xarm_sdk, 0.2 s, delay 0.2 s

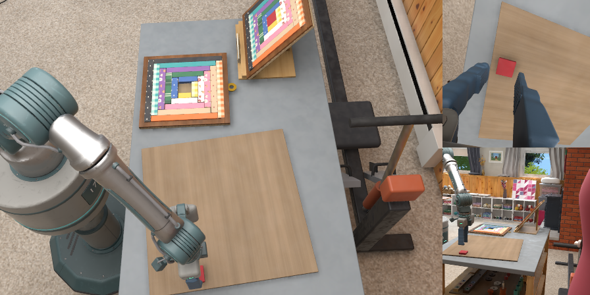R 535 -219 82, -2 7 -100, -31 95 7, 50. Base. Camera 693 -458 1163, -12 47 -88, 98 18 -4
arm.set_servo_cartesian([535.0, -219.5, 81.8, 175.7, 0.1, -161.9])
arm.set_gripper_position(477)
base.move(0.0, 0.0, 0.0)

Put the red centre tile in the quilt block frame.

arm.set_servo_cartesian([535.9, -219.4, 73.1, 175.8, 0.1, -161.9])
